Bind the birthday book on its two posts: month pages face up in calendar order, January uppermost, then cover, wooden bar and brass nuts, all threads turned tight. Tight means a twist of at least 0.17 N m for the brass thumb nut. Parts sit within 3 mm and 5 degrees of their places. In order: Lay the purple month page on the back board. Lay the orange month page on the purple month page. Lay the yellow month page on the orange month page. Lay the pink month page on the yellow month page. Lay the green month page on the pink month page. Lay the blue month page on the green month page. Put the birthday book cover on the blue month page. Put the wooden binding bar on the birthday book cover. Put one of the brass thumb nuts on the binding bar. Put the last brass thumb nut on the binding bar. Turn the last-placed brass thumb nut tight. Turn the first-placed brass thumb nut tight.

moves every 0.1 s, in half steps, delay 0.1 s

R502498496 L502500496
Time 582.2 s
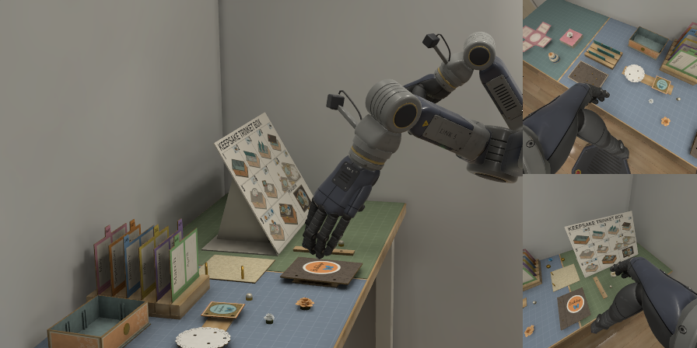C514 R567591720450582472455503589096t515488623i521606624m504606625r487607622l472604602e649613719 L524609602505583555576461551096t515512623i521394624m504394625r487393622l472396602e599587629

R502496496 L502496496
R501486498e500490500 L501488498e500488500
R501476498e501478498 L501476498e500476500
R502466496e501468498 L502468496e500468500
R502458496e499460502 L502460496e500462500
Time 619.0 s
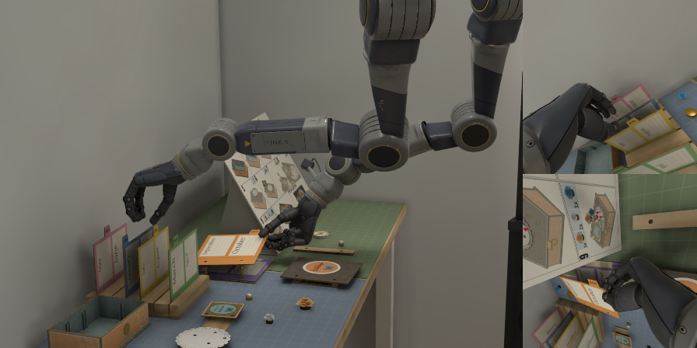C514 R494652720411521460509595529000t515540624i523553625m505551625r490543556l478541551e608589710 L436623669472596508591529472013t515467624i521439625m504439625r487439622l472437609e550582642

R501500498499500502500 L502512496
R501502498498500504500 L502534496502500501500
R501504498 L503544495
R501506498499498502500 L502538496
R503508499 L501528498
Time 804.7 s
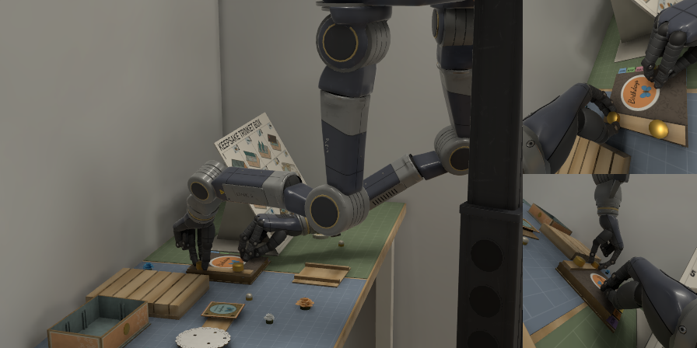C514 R485663717436575484427434482000t515549621i525552626m507554626r490541561l478540556e604607729 L459660701500600499522500403017t517468624i524436625m506436625r490458556l478459551e524609630

L498500499501570498500m500505498r500499499
L498498499501534498500
L500498500t497487496i499508498m500506498
Lt497485495i499509497m500507497
hold
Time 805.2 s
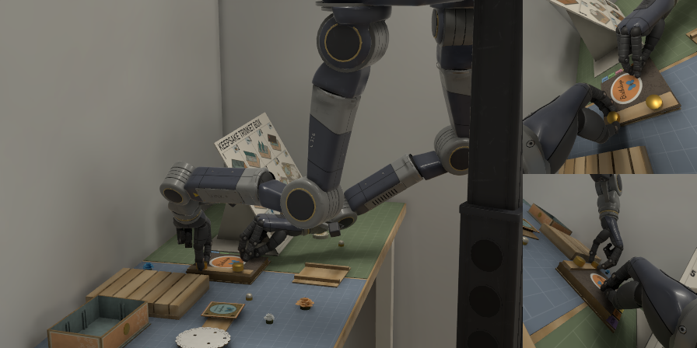C514 R485663717436575484427434482000t515549621i525552626m507554626r490541561l478540556e604607728 L459660701500600500490500400017t517468624i524436625m506436625r490457556l478458551e516607633

L500500500500498500500t499493498i499504499m500503499
L500500500500494500500t501500500i500499500m500499500
L500500500498466499500t500502500i500498500m500498500
L500500500498428499500i500498500m500498500
L500500500500412500500
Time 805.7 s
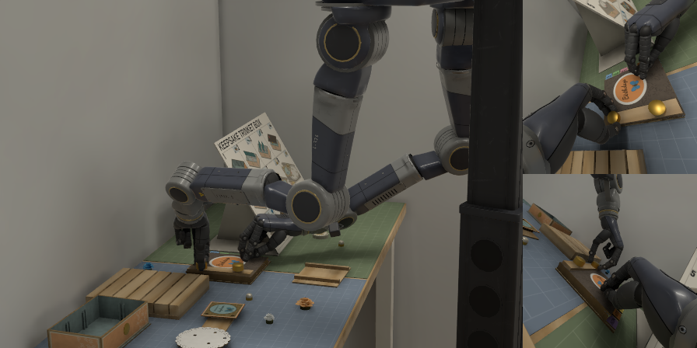C514 R485663717436575484427434482000t515549621i525552626m507554626r490541561l478540556e604607729 L459660702500600499519499402022t517471624i524434625m506435625r490457556l478458551e523609631

L502500501501416503500
L504500502499422502500
L504500502500424500500
L502500501500424500500
L502500501500424500500
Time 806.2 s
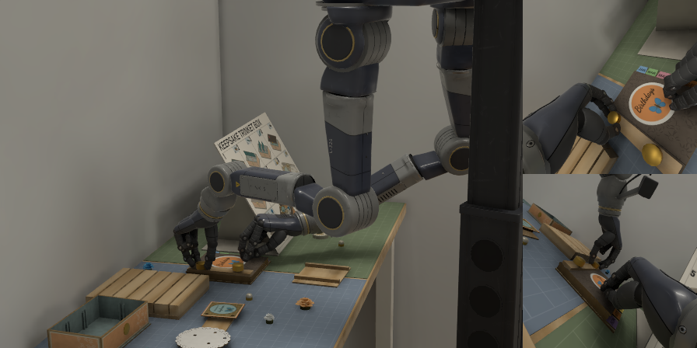C514 R485663717436575484427434482000t515549621i525552626m507554626r490541561l478540556e604607729 L459660702500600500581499442023t517471624i524433625m506434625r490457556l478458551e531610627

L501500503500420500500
L501500503499416502500
L500498500499442502500t501498500
L498498499499478502500
Lt501498499
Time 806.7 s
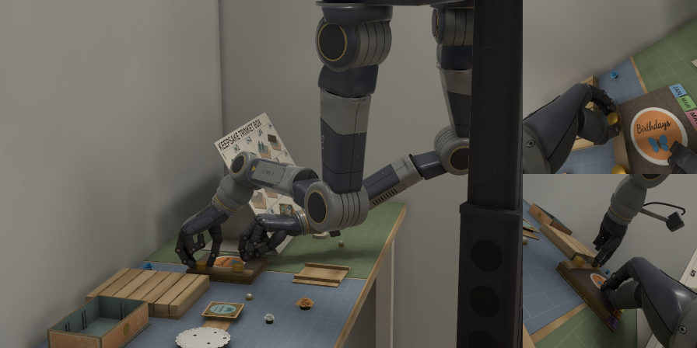C514 R485663717436575484427434482000t515549621i525552626m507554626r490541561l478540556e604607729 L459660702499600500600501493024t517472624i524433625m506434625r490457556l478458551e527609632

Lt501497499
Lt498499500i500501501m500501501r500502507l501503507
L502500501501502498500t498501500i500504500m500504500r500503510l501503509
L502500501501508498500i500505500m500504500
L501502498500534500500t499500500i500503500m500502500
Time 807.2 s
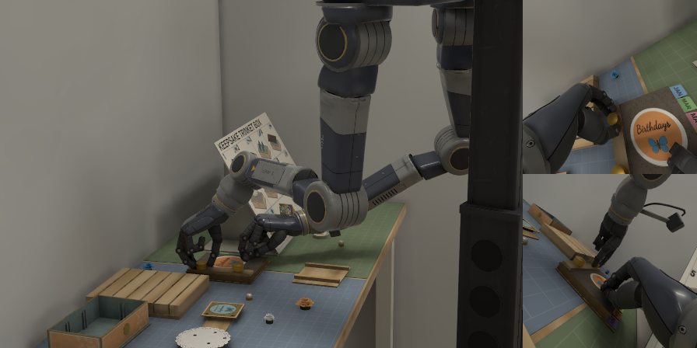C514 R485663717436575484427434482000t515549621i525552626m507554626r490541561l478540556e604607729 L459660702500600500600500491022t516473624i524437625m506436625r490460565l479461559e527609632

L501500498500564500500t500491498i499503499m500503499l500500499
L502500496498578499500t501483496i498507498m500506497r500500497l501500497
L501500498500578500500t502476492i498511496m500510495
L498498499500576500500t501477492i498513496m500511495r500500497l501499497
L498498499500578500500t499476491i498514495m500511495r500500497
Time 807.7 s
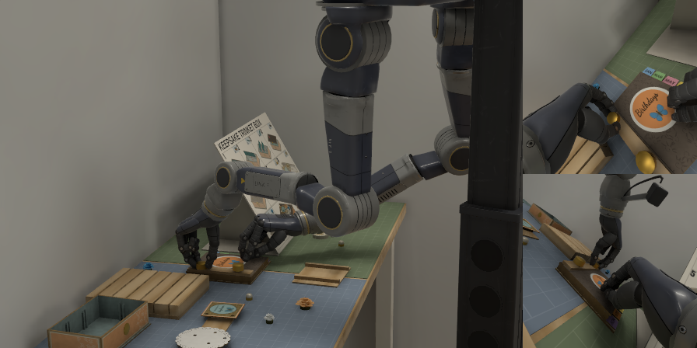C514 R485663717436575484427434482000t515549621i525552626m507554626r490541561l478540556e604607729 L460660702500600499572499431017t518469624i524437625m506438624r490460563l479461556e531610627

L500498500502580501500l500500498
L500498500502582501500t499471488i498516494m499513494r500500497l500500498
L498498499500590500500t499470487i498516493l500500498
L498498499500592500500t498471487r500499497l500499498e423486523
L498496499502560501500t497472488l500499498
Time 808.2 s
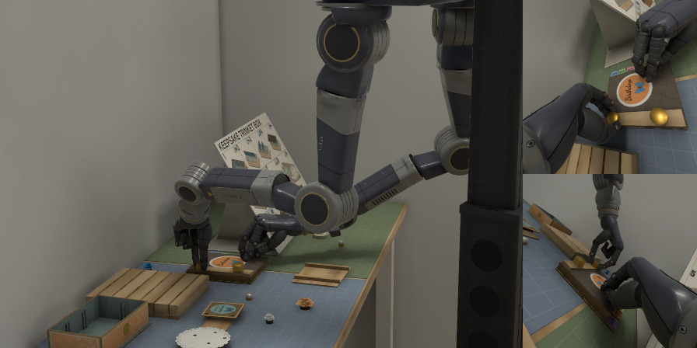C514 R485663717436575484427434482000t515549621i525552626m507554626r490541561l478540556e604607729 L459660702500600499500499400015t519468623i524437625m505439624r490460559l479460553e518608632

L500496500500522500500
L502496501500506500500t495473489m500511495r500499499l500499499
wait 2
Lt494475489i497516494m501510495r499499499
hold
L502496501t493476490i497515495r500499499l500500499
L502494501
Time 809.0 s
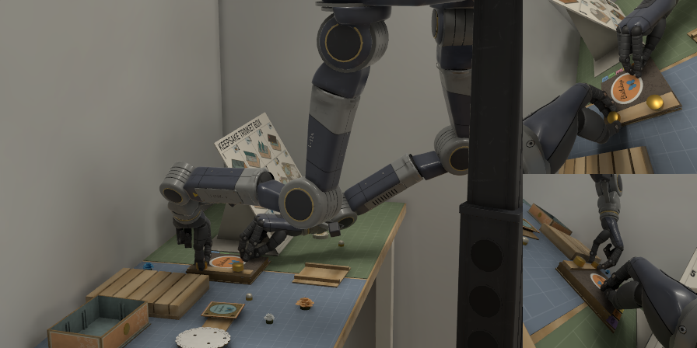C514 R485663717436575484427434482000t515549621i525552626m507554626r490541561l478540556e604607729 L459660702500600500491500400016t518468623i525437625m506439624r490457556l478458551e516607632

Lm500510495r500499500
Lt493476490
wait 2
L502496501500498500500t496488496i498508498m500505498
L503496499500488500500t501500500i500501500m500501500
L505498498500458500500t504501500i500499500m500498500
L505498498498426499500t503502500i500498500m500497500
L505500498500416500500t502501500i500497500m500497500
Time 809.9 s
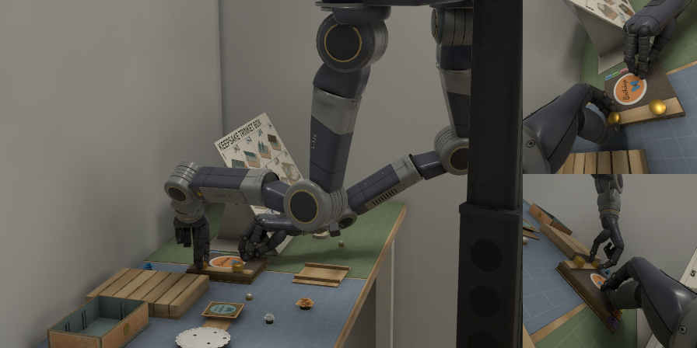C514 R485663717436575484427434482000t515549621i525552626m507554626r490541561l478540556e604607729 L459659702500600500513500401020t517471624i525435625m506437625r490457556l478458551e523609630

L504502497500416500500t501501500
L503502499500418500500i500499500
L502502501500422500500m500500499
L503502499500424500500
L503500499500424500500m500501499
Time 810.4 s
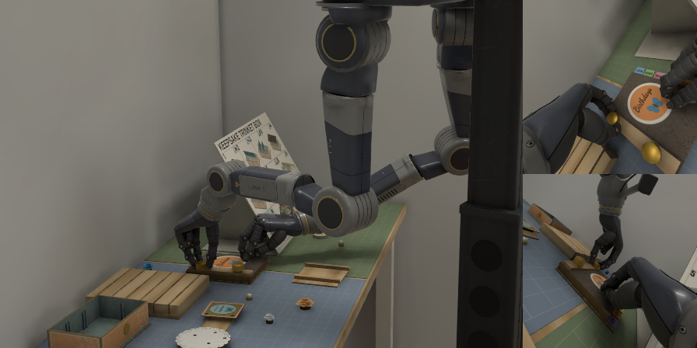C514 R485663717436575484427434482000t515549621i525552626m507554626r490541561l478540556e604607729 L460659702501600500579499438024t518472624i525433626m506434625r490457556l478458551e531610627

L500500500499428502500
L498500499499456502500
Lm500502500
hold
L500498500
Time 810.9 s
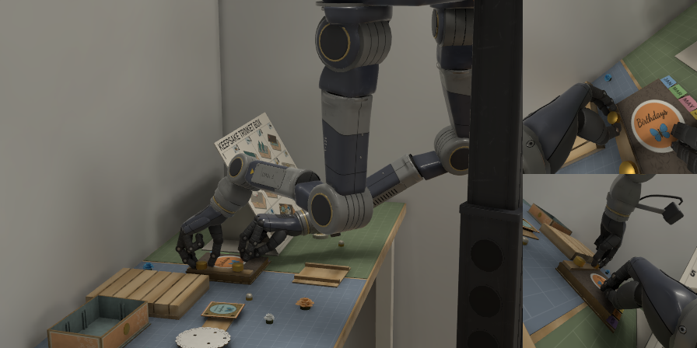C514 R485663717436575484427434482000t515549621i525552626m507554626r490541561l478540556e604607729 L460659702500600500597500475024t518472624i525433626m506434624r490457556l478458551e529609629

Lt497497501i499506500m501499501r500503510l501503509
L499500502500504500500m501498501
L497500501500514500500t498496500i499506499
L498500499501540498500t500498499i499502499m500501499
L499500497501566498500t501486496i499506498m500507498r500499499l500499499
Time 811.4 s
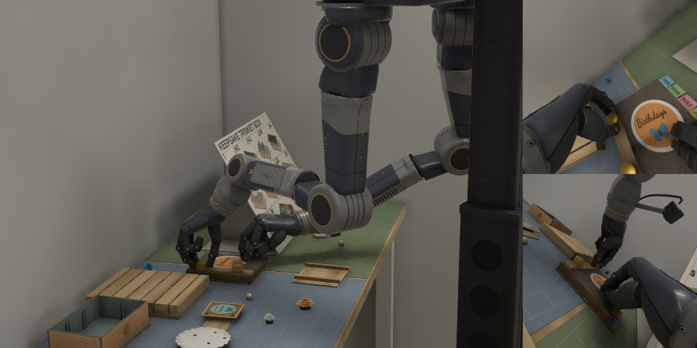C514 R485663717436575484427434482000t515549621i525552626m507554626r490541561l478540556e604607729 L460659703500600499594500466021t516471625i524438626m506433626r490460566l479461559e529610628

L499500497500576500500t502475491i498511496m499512495r500500497l501500497
L497498496502576501500t502466485i497517494m499516494r500500497l501500497
L496498498502576501500r500500497l501499497
L496498498502582501500t497470486i497517494m500515494r500500497l501499497
L495498497502588501500t493472487m500513494r500500497
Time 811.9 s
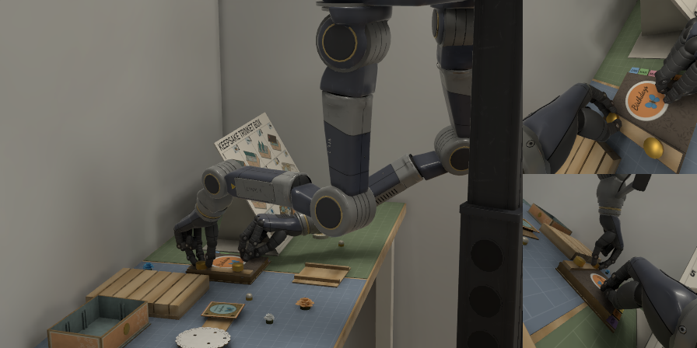C514 R485663717436575484427434482000t515549621i525552626m507554626r490541561l478540556e604607729 L460660702500600499549499413012t524465623i523439625m505438624r490460562l479460556e527609628

L493496496502572501500t491476489i498514494m501512494r500500497l500500498
L489496494502536501500t493483493i499511496m500512495r500499497l500500498
R504516502 Lt493490496i499508497m500510496
L488498494499500502500t492492498i499507498m500509497r500499498l500499498
Lt491495499i499506498m500508498
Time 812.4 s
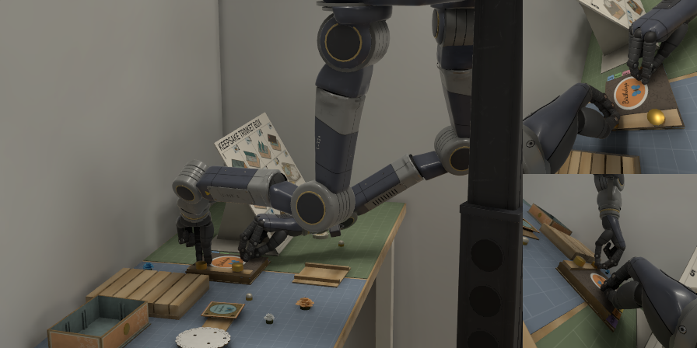C514 R485663717436575484427434482000t515550621i525552626m507554627r490541561l478540556e604607728 L461659703501600500509500400000t527453619i523444624m506439624r490459558l479460552e521608631

Lt490499500i500505499m500506498r499499499
Lt493501501i500504499m500505498
Lt492509503i500497500m500499499r500501502l500501501
L490500493t491520504i501489500m500492500r500501506l501501505
Lt490524505i501487501m500490501r500501505l500501505
Lt489526504i500489501
